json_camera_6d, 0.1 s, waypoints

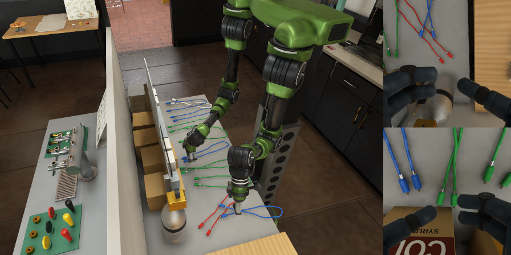R -12 183 1487, -4 76 65, 39 61 -69, 23, tips 0 -21 129, 12 20 130, -12 20 131. L 168 297 986, -2 62 78, 5 78 -62, 23, tips 0 20 129, 12 -19 131, -12 -19 130. Base. Camera 1229, -2 -75 -66
{"right": {"position": [-0.012, 0.183, 1.487], "rotation": [0.919, -0.226, 0.323, 0.392, 0.608, -0.690], "gripper": 0.023, "thumb": [0.000, -0.021, 0.129], "index": [0.012, 0.020, 0.130], "middle": [-0.012, 0.020, 0.131]}, "left": {"position": [0.168, 0.297, 0.986], "rotation": [0.999, -0.025, 0.047, 0.049, 0.781, -0.622], "gripper": 0.023, "thumb": [0.000, 0.020, 0.129], "index": [0.012, -0.019, 0.131], "middle": [-0.012, -0.019, 0.130]}, "base": [0.000, 0.000, 0.000]}

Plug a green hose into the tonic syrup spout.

{"right": {"position": [-0.015, 0.217, 1.506], "rotation": [0.935, -0.226, 0.275, 0.356, 0.615, -0.704], "gripper": 0.023, "thumb": [0.000, -0.021, 0.129], "index": [0.012, 0.019, 0.130], "middle": [-0.012, 0.019, 0.130]}, "left": {"position": [0.168, 0.296, 0.986], "rotation": [0.998, -0.029, 0.053, 0.056, 0.782, -0.620], "gripper": 0.023, "thumb": [0.000, 0.021, 0.130], "index": [0.012, -0.020, 0.130], "middle": [-0.012, -0.020, 0.130]}, "base": [0.000, 0.000, 0.000]}
